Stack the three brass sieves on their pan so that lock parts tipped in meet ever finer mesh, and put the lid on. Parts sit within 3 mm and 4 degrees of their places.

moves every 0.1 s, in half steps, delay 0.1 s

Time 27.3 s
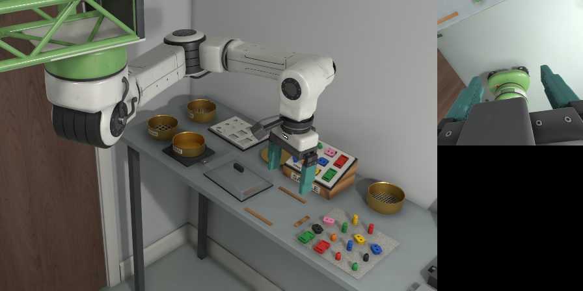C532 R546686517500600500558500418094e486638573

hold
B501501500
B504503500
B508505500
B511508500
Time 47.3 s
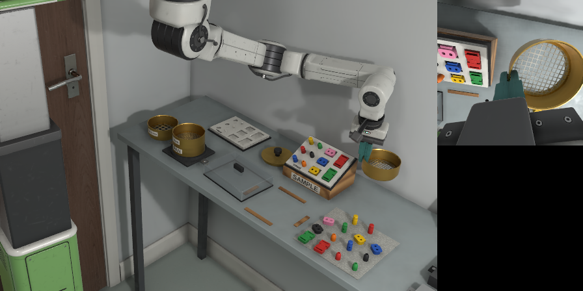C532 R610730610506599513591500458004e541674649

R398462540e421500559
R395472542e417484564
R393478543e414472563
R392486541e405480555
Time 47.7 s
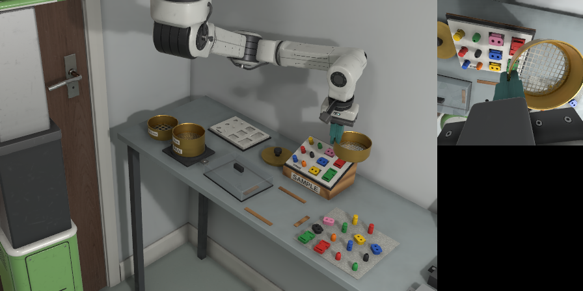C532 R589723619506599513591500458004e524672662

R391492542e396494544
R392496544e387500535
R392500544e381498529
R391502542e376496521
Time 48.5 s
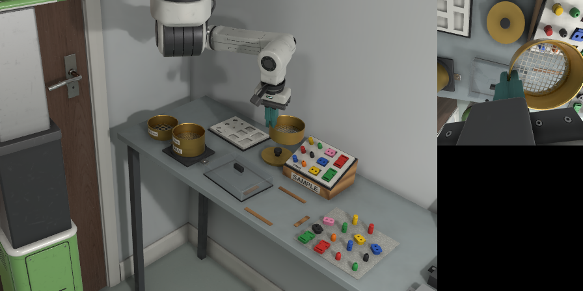C532 R544723637506599513591500458004e475668676

R393512543e358468471
R395514542e357464460
R395514542e362458448
R393514543e366452436
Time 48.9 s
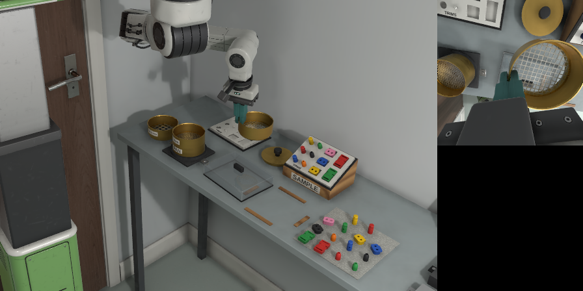C532 R524725645506599512591500458004e445662670

R393516543e372464419
R395518542
R395518542
R395520542
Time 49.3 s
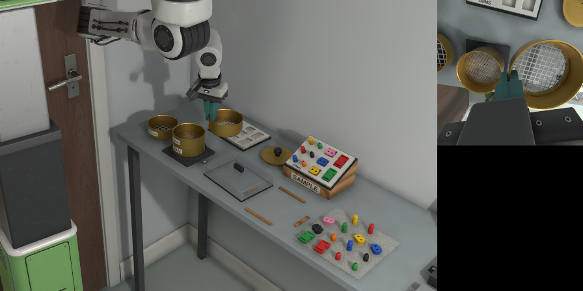C532 R502729654506599512591500458004e418654654

R398520540
R410520536
R425516530
R449512520
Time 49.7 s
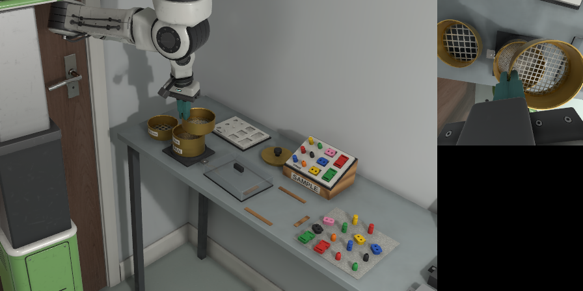C532 R479734663506599512591500458004e403645637

R470506513
R487502505
hold
hold
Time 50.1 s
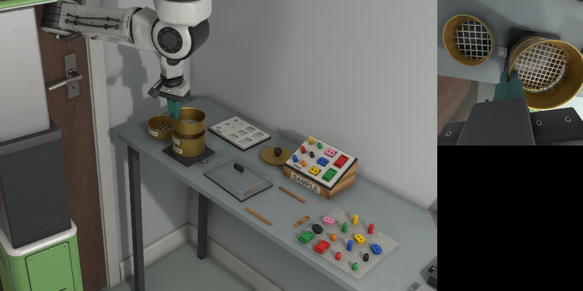C532 R473735666506599512591500458004e400642632

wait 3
R500504500
R500508500
R500510500
R502508499
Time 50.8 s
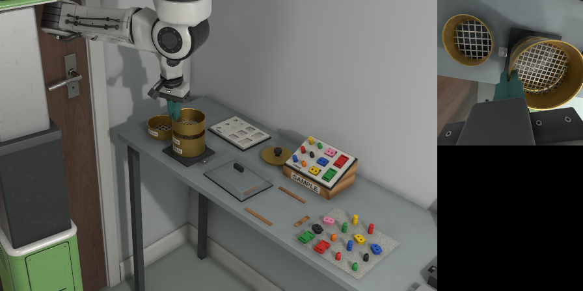C532 R473736666505599512591500459004e400643632

R502510499
R500510500
R498510501
R500508500e502502503
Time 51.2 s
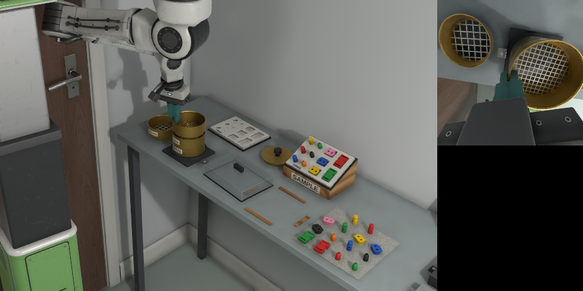C532 R473739666506599512591500458004e400645632

R500510500e502502503
R500510500
R500508500
R502508499
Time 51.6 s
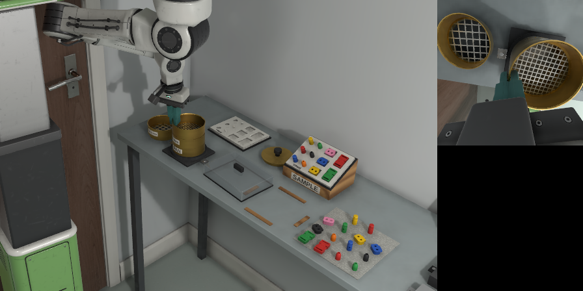C532 R473741666506599512591500459004e400646633

hold
R500498500
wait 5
R500500500500500500516
hold
hold
hold
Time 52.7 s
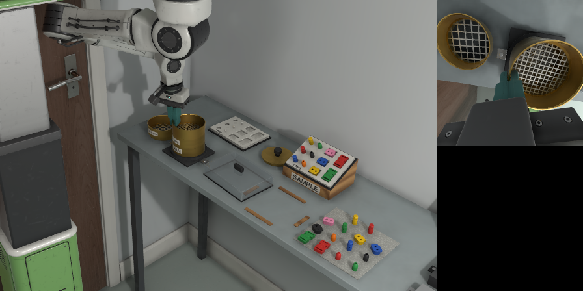C532 R473741666506599512591500458004e400646633

hold
hold
R501494497
R501482497
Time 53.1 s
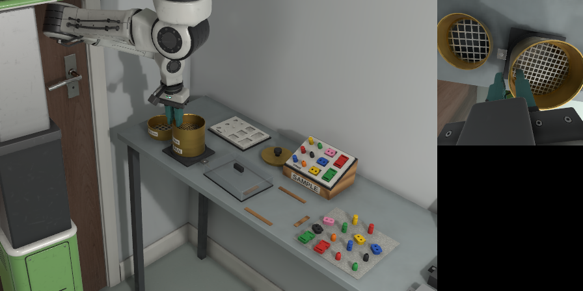C532 R473741666506599512591500458020e400646633

R500468500
R498452504
R493450511500504500500
R486466529499512503500
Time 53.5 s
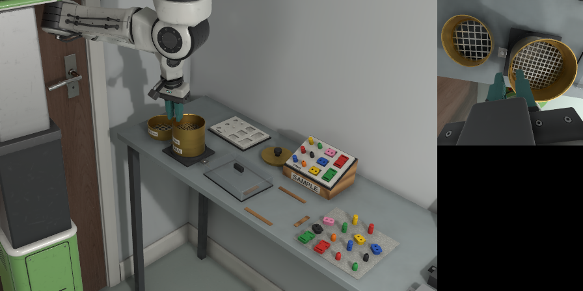C532 R473735666506599512591500459020e400642632

R478490545498520504500
R474508554496528505500
R473520553496534505500
R474528552496536505500
